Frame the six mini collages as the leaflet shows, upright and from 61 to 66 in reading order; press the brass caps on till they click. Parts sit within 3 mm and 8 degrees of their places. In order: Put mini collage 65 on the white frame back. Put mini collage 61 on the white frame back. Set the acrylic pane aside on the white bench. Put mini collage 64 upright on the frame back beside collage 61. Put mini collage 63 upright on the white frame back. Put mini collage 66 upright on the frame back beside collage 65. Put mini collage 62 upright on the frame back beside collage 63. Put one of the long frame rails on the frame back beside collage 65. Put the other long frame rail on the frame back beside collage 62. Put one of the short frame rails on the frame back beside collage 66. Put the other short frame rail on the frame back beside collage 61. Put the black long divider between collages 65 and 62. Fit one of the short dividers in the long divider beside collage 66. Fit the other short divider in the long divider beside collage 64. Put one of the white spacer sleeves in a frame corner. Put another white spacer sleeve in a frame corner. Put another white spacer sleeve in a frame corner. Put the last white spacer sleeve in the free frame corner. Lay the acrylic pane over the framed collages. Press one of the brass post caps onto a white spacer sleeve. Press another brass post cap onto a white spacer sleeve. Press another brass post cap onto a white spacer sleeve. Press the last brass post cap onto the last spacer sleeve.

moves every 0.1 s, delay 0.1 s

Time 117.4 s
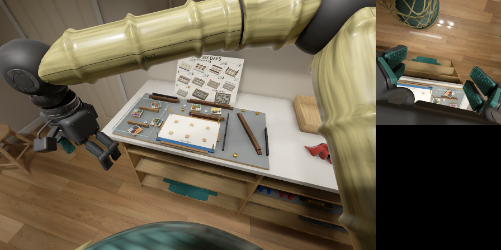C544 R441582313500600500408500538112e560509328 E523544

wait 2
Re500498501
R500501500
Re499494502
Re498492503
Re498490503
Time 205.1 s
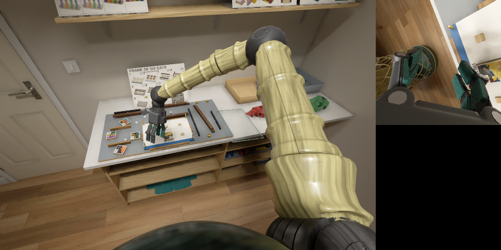C544 R452660397481594472558534574073e555536382 E476544

R461501500508530494500
R460501500507529493500
R460501499506528493500e429469480
R462500499505526493500
R476499500503516495500
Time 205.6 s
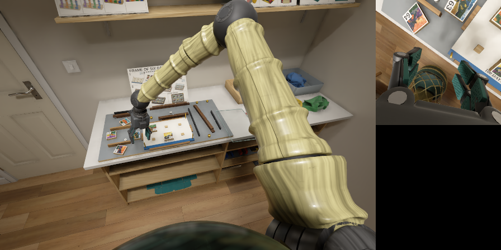C544 R431661397484598492591518536073e523521374 E476544

hold
R501500502501501500500
R502501501
hold
hold
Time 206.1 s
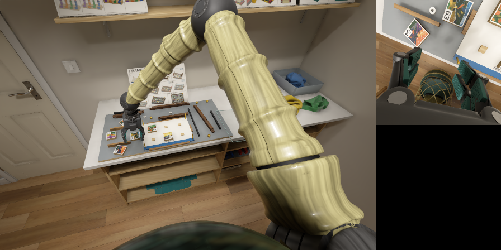C544 R428661397485599494593516532073e517519372 E476544

hold
hold
R501501501
hold
R500500499
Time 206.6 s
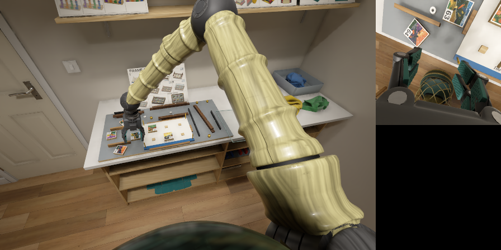C544 R428661397485599494593516532073e518520372 E476544

hold
hold
R482500500501511497500
R464500499502521493500
R452501496502525492500e438502477
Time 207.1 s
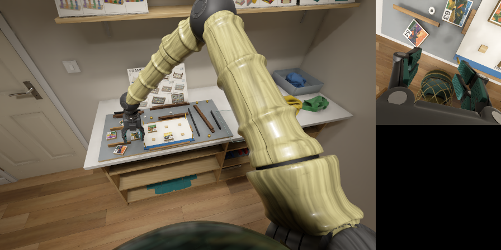C544 R423661397487599496597514522073e506518367 E476544

R452504495501525492500e445513481
R461512497500522493500e454523487
R470520499500518494500e465531494
R482530500501511497500e479532501
R492536499e487529503
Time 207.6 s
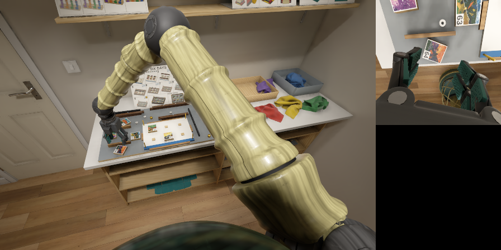C544 R403668396500600499598500483073e486531363 E476544

R499530499e492522503
R500519500e497513502
R500508500e498506501
R500503499e499501500
Re501499500
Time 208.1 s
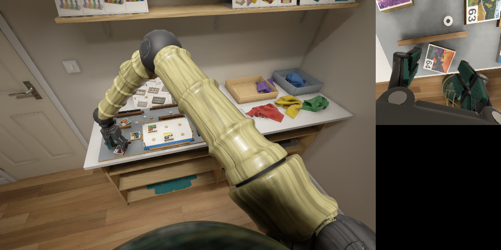C544 R403679396500600500598500481073e484538364 E476544

hold
R501501500500500500497
R500508499
R500516498
R500518498
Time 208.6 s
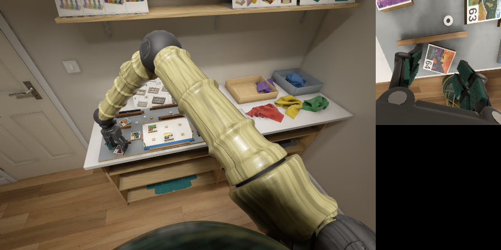C544 R403683395500600500598500481070e483541364 E476544

R500513500500499500500
R500507500
R500502500
hold
R500499500500500500460
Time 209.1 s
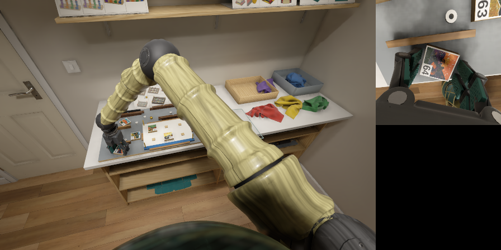C544 R403686396500600500598500482070e482544365 E476544

R500500500500500500460
R500500500500500500460
R500500499500500500460
R500500499500500500490
R500500500500500500490
R500500500500500500490
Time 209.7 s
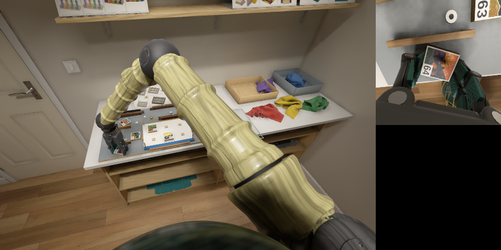C544 R403686396500600500598500482057e482544364 E476544

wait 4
R500489500e501491498
R501478500500499500500e505482498
R507469503500492500500e514477502
R515467507500484500500e524477507
R522474510499476500500e531484512
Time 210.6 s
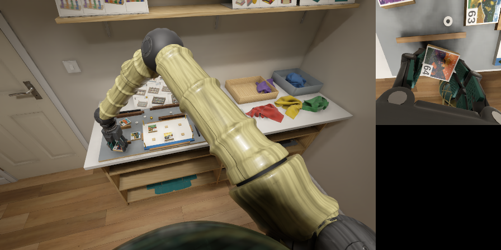C544 R407673398500600501600500499057e488535365 E476544

R526483512499471500500e535491515
R527490513499468500500e534498516
R526493512500467500500
R526496511500467499500
R526497511500467499500
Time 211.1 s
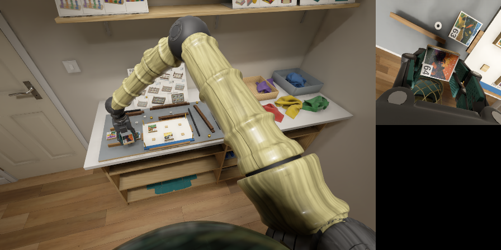C544 R421669404500600500583500556057e506532373 E476544

R526499512500467500500
R525500512500466500500
R525501512500466500500
R525501511499467500500e529509510
R526503511499467500500e528507508
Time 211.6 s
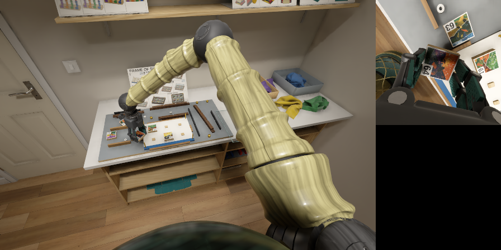C544 R435669411500600499534501594057e523537379 E476544

R527504512500467500500e528509508
R527508512500468500500
R527511512500470500500
R523517510500475500500
R516519508500482500500
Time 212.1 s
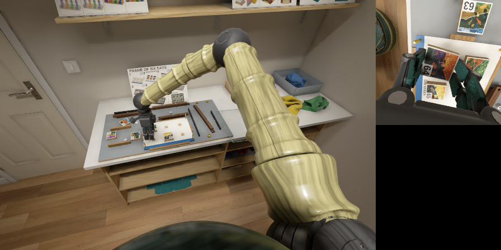C544 R448675417500600499481501598057e537543383 E476544

R508519504500491499500
R503514502501497500500
R500508499
R500502499
hold
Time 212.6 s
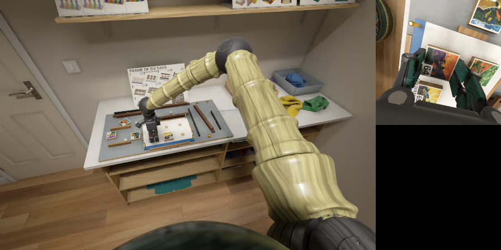C544 R450681417500600500476500597057e538548385 E476544

hold
R499501500
R499503500500500499500
R500505499
R500505499
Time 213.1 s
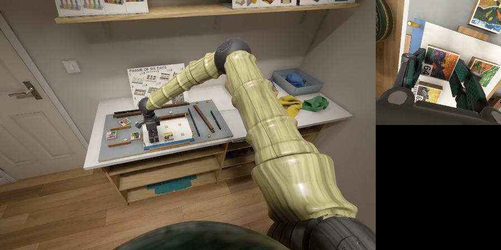C544 R450682417501600500476500597057e537549385 E476544

R500504500
R500503500
R500502499
R500502499
R500501500
